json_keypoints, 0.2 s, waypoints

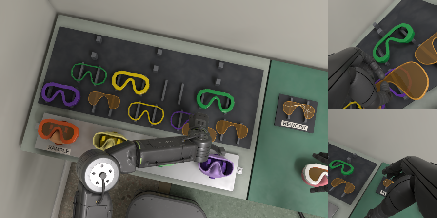R 483 -319 292, -2 46 -89, 100 3 0, 81, tips 12 -9 104, 18 87 105, 3 88 106, -10 88 102, -23 85 88. L 563 -3 84, -11 0 -99, -99 -1 11, 1, tips 15 -28 90, 16 -47 92, 5 -37 56, -9 -35 50, -18 -34 45. Base. Camera 446 114 1146, 14 2 -99, 21 -98 1
{"right": {"points": [484.6, -373.9, 399.1, 432.5, -320.3, 292.6, 533.1, -317.6, 292.3], "thumb": [12.3, -8.7, 103.8], "index": [17.6, 87.1, 104.9], "middle": [3.3, 87.7, 105.5], "ring": [-10.4, 88.2, 102.3], "little": [-23.1, 84.6, 87.6]}, "left": {"points": [576.7, -3.2, 203.2, 553.0, -3.1, 85.1, 573.4, -3.0, 82.8], "thumb": [14.8, -28.5, 90.2], "index": [15.9, -46.5, 91.6], "middle": [5.4, -36.7, 55.6], "ring": [-8.6, -35.0, 49.6], "little": [-18.0, -34.3, 44.8]}, "base": [0.0, 0.0, 0.000]}

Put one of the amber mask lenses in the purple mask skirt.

{"right": {"points": [484.6, -374.0, 399.2, 432.6, -320.6, 292.6, 533.2, -317.9, 292.3], "thumb": [12.1, -8.7, 103.5], "index": [17.5, 86.5, 104.7], "middle": [3.4, 87.9, 105.5], "ring": [-10.3, 88.6, 102.3], "little": [-23.5, 86.3, 86.5]}, "left": {"points": [533.2, -43.4, 210.9, 504.5, -43.4, 94.0, 524.2, -43.2, 90.9], "thumb": [14.8, -31.6, 89.0], "index": [16.5, -43.3, 89.6], "ring": [-8.7, -35.1, 50.2], "little": [-17.7, -34.2, 44.7]}}
